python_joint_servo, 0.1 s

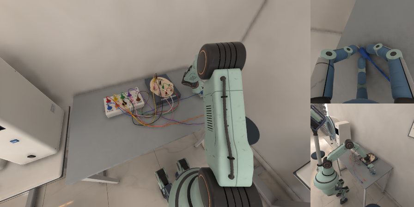R joints 23 39 96 -69 40 -55, 461 -384 18, 0 -70 -71, -1 71 -70, 23, tips 0 -20 147, 17 8 146, -17 8 146. Torso joints 208. Base. Head -22 52. Camera 46 182 629, 57 -23 -79, -37 -93 0
arm.servo_j([0.397, 0.674, 1.671, -1.212, 0.696, -0.961])
arm.gripper.move(0.023)
arm.move_thumb(0.000, -0.020, 0.147)
arm.move_index(0.017, 0.008, 0.146)
arm.move_middle(-0.017, 0.008, 0.146)
torso.move(0.208)
base.move(0.000, 0.000, 0.000)
head.move(-0.382, 0.908)

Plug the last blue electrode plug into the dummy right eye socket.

arm.servo_j([0.397, 0.681, 1.668, -1.216, 0.694, -0.958])
arm.gripper.move(0.025)
arm.move_thumb(0.000, -0.021, 0.147)
arm.move_index(0.017, 0.011, 0.147)
arm.move_middle(-0.017, 0.012, 0.147)
